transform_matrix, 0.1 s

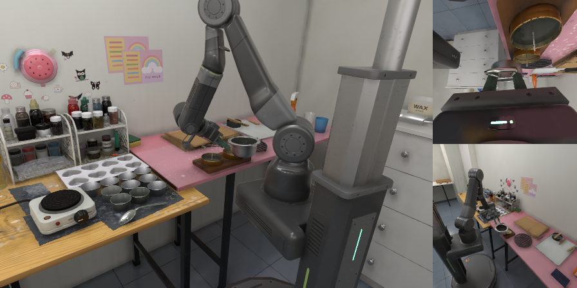R 371 72 889, 5 -77 -64, 99 12 -7, 31. Base. Camera -545 560 1292, 84 -41 -36, -42 -90 5
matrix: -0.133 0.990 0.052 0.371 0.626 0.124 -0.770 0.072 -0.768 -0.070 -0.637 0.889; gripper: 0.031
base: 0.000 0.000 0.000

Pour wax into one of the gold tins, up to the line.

matrix: -0.131 0.990 0.054 0.371 0.621 0.124 -0.774 0.070 -0.773 -0.068 -0.631 0.890; gripper: 0.000
